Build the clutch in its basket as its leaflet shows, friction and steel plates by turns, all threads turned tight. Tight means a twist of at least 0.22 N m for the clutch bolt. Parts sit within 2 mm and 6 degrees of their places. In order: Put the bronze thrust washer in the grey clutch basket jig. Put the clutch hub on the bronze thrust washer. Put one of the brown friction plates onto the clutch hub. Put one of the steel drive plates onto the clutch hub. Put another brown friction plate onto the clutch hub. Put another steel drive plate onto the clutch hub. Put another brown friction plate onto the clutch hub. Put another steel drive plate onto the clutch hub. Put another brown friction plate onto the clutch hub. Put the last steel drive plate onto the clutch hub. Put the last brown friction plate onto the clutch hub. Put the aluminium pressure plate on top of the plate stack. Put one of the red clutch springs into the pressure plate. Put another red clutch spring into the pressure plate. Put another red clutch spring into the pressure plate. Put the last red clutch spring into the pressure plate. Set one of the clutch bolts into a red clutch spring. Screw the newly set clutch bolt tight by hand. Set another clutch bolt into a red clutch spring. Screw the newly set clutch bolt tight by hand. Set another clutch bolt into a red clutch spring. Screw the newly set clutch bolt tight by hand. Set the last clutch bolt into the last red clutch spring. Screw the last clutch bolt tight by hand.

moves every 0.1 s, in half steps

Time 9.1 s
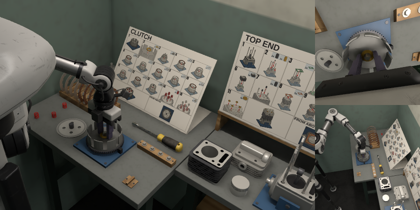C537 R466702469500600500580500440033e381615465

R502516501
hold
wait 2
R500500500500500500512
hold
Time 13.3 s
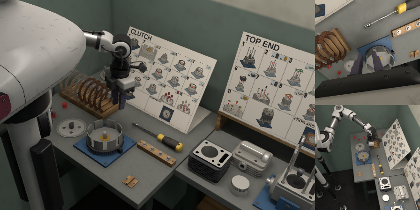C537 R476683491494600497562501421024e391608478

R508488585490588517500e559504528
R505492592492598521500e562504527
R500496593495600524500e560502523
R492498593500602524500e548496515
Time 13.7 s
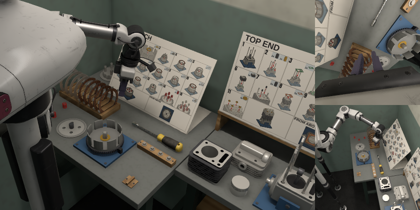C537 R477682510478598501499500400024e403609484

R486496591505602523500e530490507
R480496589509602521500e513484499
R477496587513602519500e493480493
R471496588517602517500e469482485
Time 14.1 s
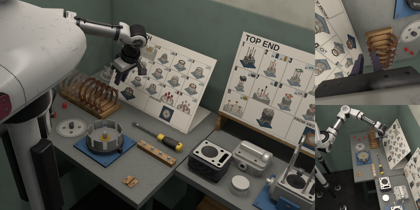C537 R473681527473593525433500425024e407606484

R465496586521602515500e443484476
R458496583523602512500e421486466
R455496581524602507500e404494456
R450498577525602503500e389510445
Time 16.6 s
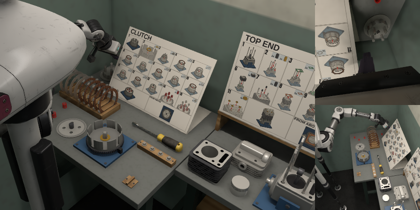C537 R465681575530577557411500546000e387615478

hold
R502500497
R507500493
R515500489
R522500484
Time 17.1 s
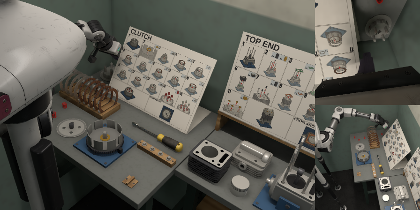C537 R466681574530577557411500546000e387615478

R524500480
R525500479
R527500480e510486503
R526500481e512486504
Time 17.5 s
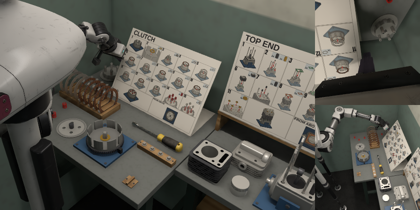C537 R472681570530577557411500546000e389613479

R520500485e508494503
R513500489
R505500496
hold
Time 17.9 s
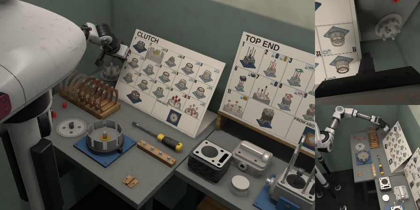C537 R475681567530577557411500546000e390613479

hold
R496494502
R494486505
R490464507
R490442507
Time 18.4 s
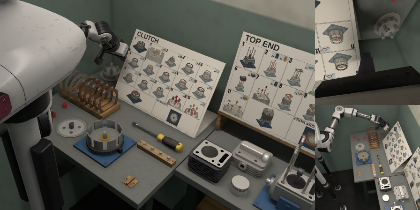C537 R474679568530577557411500546000e389611478

R491414506e498454486
R495398504
R499388502
R499392502499498502540e500480493
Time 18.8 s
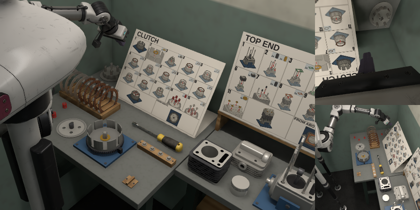C537 R472659569530576557411500546000e389602475

R495418507496494502540
R491456513492490504540
R485508524487482505540
R479550532483476507540
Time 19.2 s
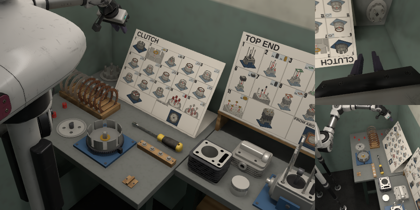C537 R470648572524580555408500540032e392601477

R473586537478470506540
R472602539478466506539e553540536
R469610539477466505500e558550536
R472608539477466505500e566554535
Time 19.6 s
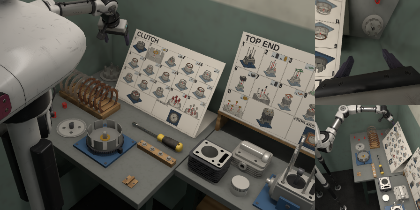C537 R465668579509589545402501518085e402609484

R470608538475468504500e572566534
R473602537476468503500e579572530
R476592534480472500500e576568520
R483578527486478500500e574560516
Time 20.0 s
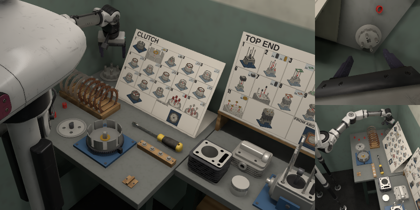C537 R459689586500595530400501496085e418623489

R488552516492488501500e553540508
R495532507496494502500
R498512503
R499504502
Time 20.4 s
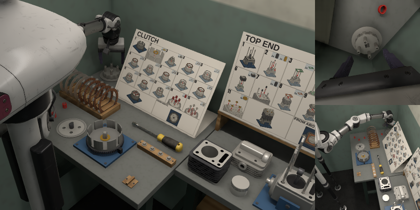C537 R458697588497597525401500490085e425629491

hold
hold
R498510499
R497522498501498498500
R497538498
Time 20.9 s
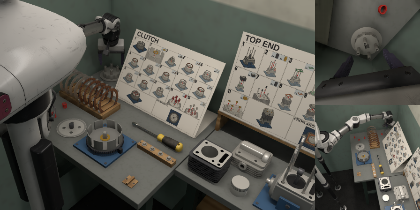C537 R457699588497597526401500490085e424630490

R497544498
R500536497
R498522499
R500508500
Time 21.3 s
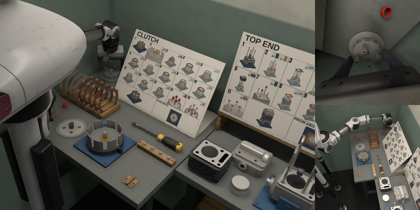C537 R457706588497597526401500489085e424634490

hold
R500500500
R499500502500500500460
R500500500500500500460
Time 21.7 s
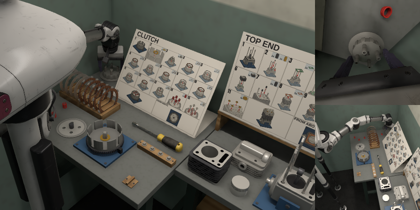C537 R457706588497597526401500489085e424634490

R500500500500500500460
hold
hold
R500500500500500500460
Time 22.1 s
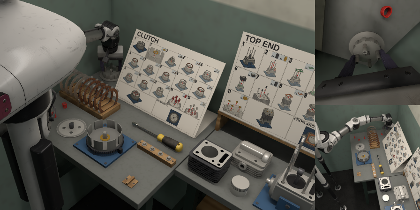C537 R457706588498597526401500489067e424634490

R500500500500500500490
R500500500500500500490
R500500500500500500490
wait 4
R500490500
R500476500
R500446500
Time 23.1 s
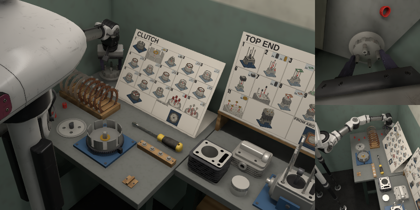C537 R457705588497597526401500489067e424633490

R501420498e491452499
R501394498e494440501
R499384494500498500500e491434496
R495390479500492500500
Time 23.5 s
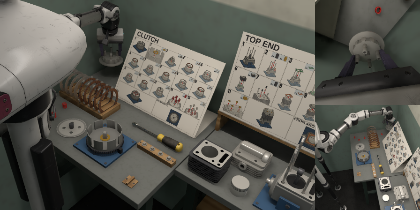C537 R457683587497596526401500488067e422622490

R489412460500484500500
R486440431498474499500
R480466404498464499500e412440469
R480484384497458500500e413438460
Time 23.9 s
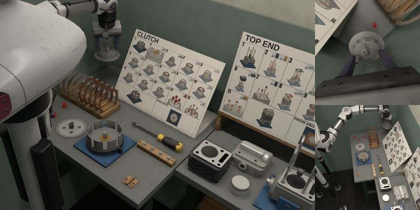C537 R454672575494596526404501472067e408610485

R479492374499454502500e427438458
R484496371497452500500e432464461
R488496369497450500500e434492468
R494494370497450500500e443504474
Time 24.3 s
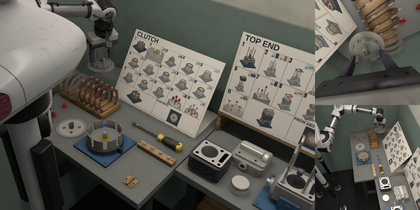C537 R451670546484597521421501439067e393602477

R499494371499450502500e455502477
R503494372500450500500e464506482
R509494371498450499500e472504485
R512494371498450499500e483492486
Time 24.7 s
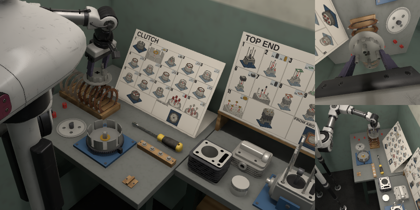C537 R452669524479596516443501418067e385602473

R519494371497450500500e495480489
R523494371497450500500e505476493
R528492372497450500500e512476497
R531494375500452500500
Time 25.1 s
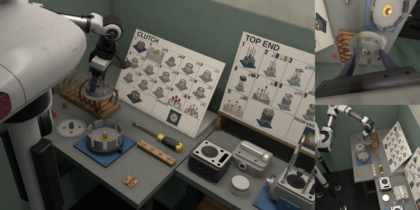C537 R457668495475597506478500402067e385598471

R537496376500452500500e518508516
R537504386498456499500e523520524
R535518400497460500500
R526542425497470500500
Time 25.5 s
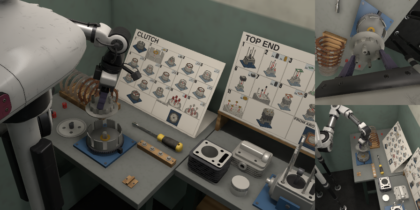C537 R463669476474597500504501400067e389599474

R519564450498480499500
R510576475
R506570492e514532518
R503548500
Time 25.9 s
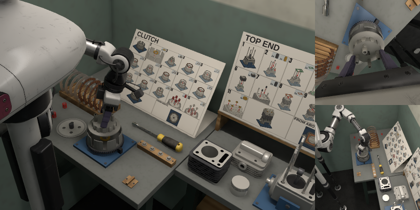C537 R466684469474597497513500401067e393605479

R500524500
R500508500
hold
hold
hold
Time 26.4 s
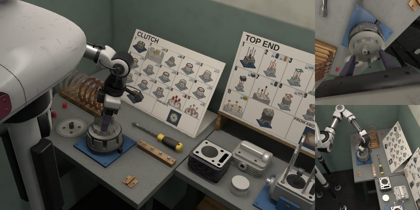C537 R466687469475597497513500401067e394607480

R500504500500498500500
R499510502
R500520500502498501500
R500526500
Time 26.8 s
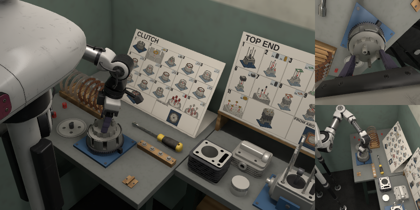C537 R466690469474597497514501401067e394608480

R500530500
R500528500
R500522500
R500516500501500498500
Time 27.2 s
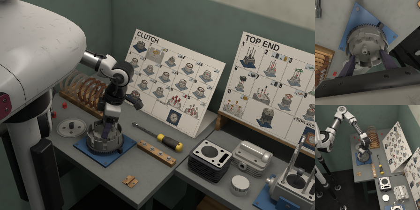C537 R466695469474597497514501401067e395611481

hold
hold
hold
R500500500500500500511
hold
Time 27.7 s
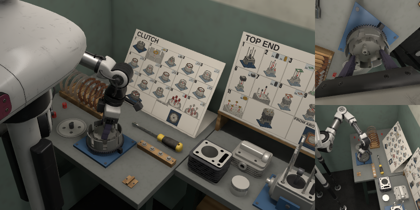C537 R466696469475597497514501401067e395612481

hold
hold
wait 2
R500490500
R500478500e499482494
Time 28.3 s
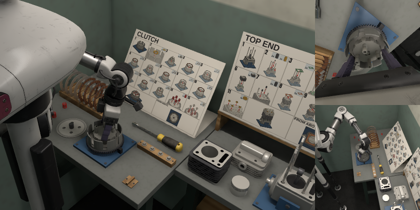C537 R466696469475597497514501401078e395612481

R498460506500496497500e488470486
R498448516502492494460e472472480
R496444536504480484460e447480467
R492452559507468473460
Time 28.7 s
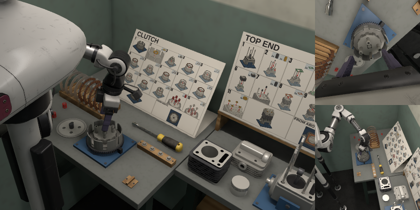C537 R465686472480598497521501402078e389607477

R487464587512452462500
R487478604520442455460
R486486616525438454470e414532438
R486490616529440457500e431532445
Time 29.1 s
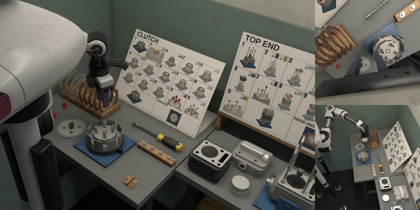C537 R463680492508599507556501417038e371611466

R488494599528448464500
R490502576525458471500
R495508545517474483500
R498510523509486491500
